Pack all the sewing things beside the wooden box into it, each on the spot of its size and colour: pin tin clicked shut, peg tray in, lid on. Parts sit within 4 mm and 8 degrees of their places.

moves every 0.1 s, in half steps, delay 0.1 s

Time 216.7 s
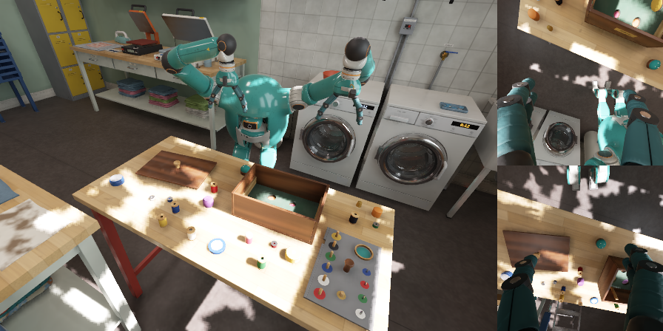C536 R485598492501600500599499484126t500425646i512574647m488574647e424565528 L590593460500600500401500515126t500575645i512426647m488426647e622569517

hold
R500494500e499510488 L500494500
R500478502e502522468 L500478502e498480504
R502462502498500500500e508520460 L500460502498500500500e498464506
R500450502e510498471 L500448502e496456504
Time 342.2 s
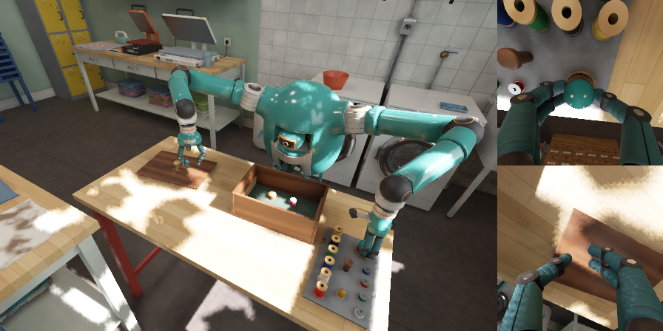C536 R450645456501600500402501482023t500479646i512520647m488520647e432580528 L600659367499600497541503591038t500528645i512472647m488473646e661579408

L500508500
L500504500
hold
hold
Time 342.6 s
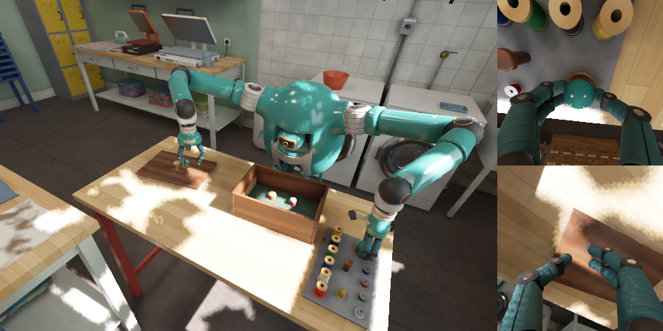C536 R450645456501600500402501482023t500479646i512520647m488520647e432580528 L600660367499600497541503591038t500528645i512472647m488473646e660579407

L500502500t500494499i500505499m500504499
Lt500499500i500501500m500501500
Lt500501500i500499500m500499500
L500496500t500502500i500497500m500497500
L500486500t500502500
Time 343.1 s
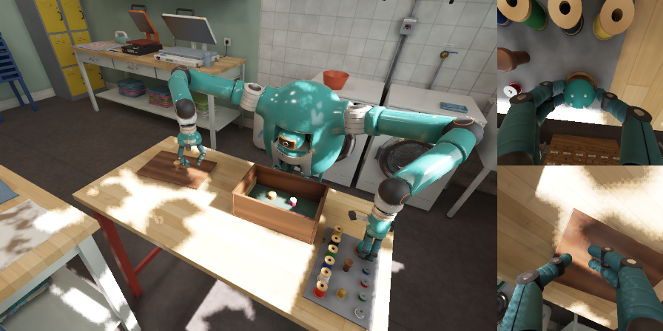C536 R450645456501600500402501482023t500479646i512520647m488520647e432580528 L600661367499600497541503591041t500530645i512471647m488472646e660579407

L500472500
L500458500i500499500m500499500
L498450498t500501500m500499500
L485448489e490482499
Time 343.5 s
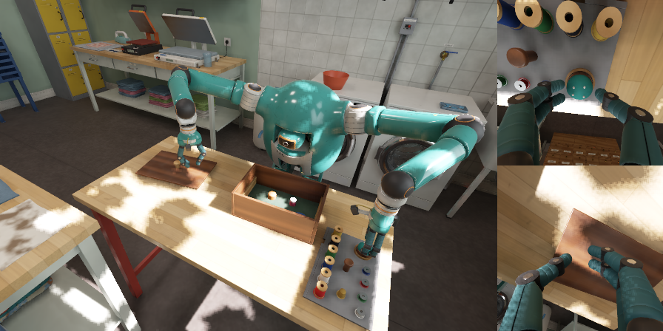C536 R450645456501600500402501482023t500479646i512520647m488520647e432580528 L600653367499600497541503591045t500531645i512469647m488470646e661578408

L469454476498502500500t500501500
L448470461496506502500
L433488450494508502500
L435502452494508502500
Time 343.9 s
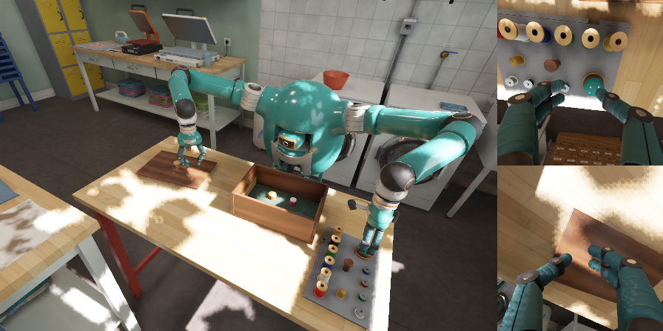C536 R450645456501600500402501482023t500479646i512520647m488520647e432580528 L592645361498600495543505590046t500532645i512469647m488469646e656575406

L448510461494506502500
L466516474
L483520487498502500500
L494518494
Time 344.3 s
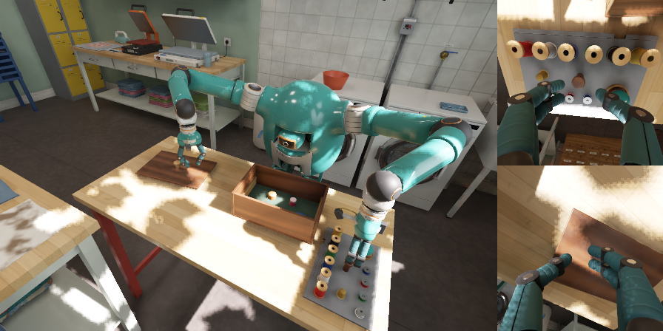C536 R450645456501600500402501482023t500479646i512520647m488520647e432580528 L582648353497600493546508588046t500532645i512469647m488469646e645576399

L498514498
L500508500
hold
hold
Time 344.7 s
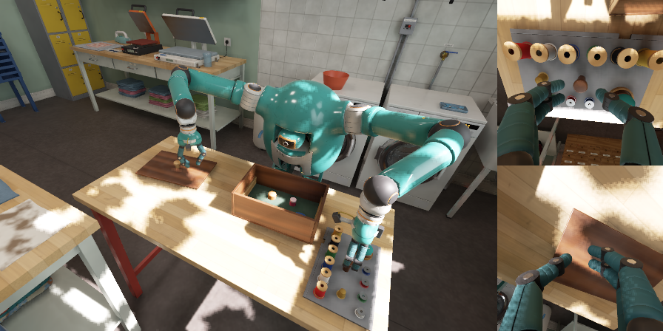C536 R450645456501600500402501482023t500479646i512520647m488520647e432580528 L581650353497600492547509588046t500532645i512469647m488469646e644577398

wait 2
L500518500t500495500i500505500m500504500e498498500
L500536500
L500538500t500495500i500506500m500504500
L500532500t500495500i500505500m500504500
